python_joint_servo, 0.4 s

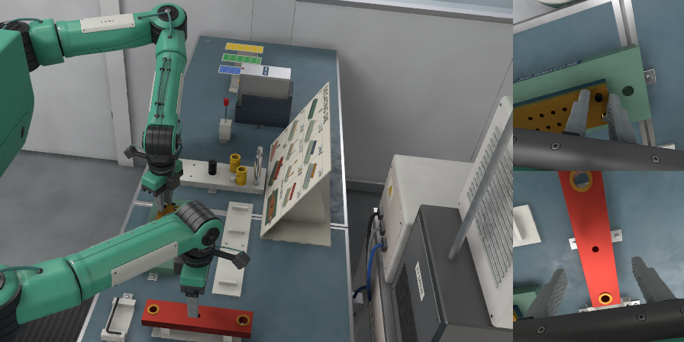R joints 90 45 -96 91 -90 85 -134, 643 -269 133, 0 -1 -100, 0 -100 1, 78. L joints 97 25 -114 111 87 -69 -122, 495 65 67, 1 1 -100, 45 89 1, 22. Torso joints 639. Base. Camera 766 -979 1070, -2 77 -63, 99 9 7
right.servo_j([1.577, 0.780, -1.669, 1.585, -1.579, 1.486, -2.337])
right.gripper.move(0.078)
left.servo_j([1.684, 0.443, -1.981, 1.937, 1.527, -1.205, -2.124])
left.gripper.move(0.022)
torso.move(0.639)
base.move(0.000, 0.000, 0.000)

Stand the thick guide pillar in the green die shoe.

left.servo_j([1.706, 0.461, -1.950, 1.940, 1.563, -1.240, -1.845])
